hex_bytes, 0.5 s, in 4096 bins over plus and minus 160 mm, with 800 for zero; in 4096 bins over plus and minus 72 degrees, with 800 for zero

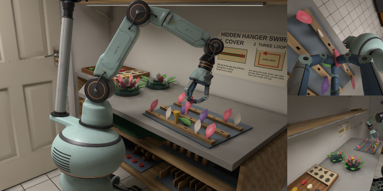R 208 367 1018, -37 89 -28, -87 -22 43, 4, tips 0 -10 132, 10 6 133, -8 4 132. Base. Camera 499, 1 32 95, 100 -2 0

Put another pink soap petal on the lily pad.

4D4B4A69383F727A65FFF800800800800800800800800800800800800
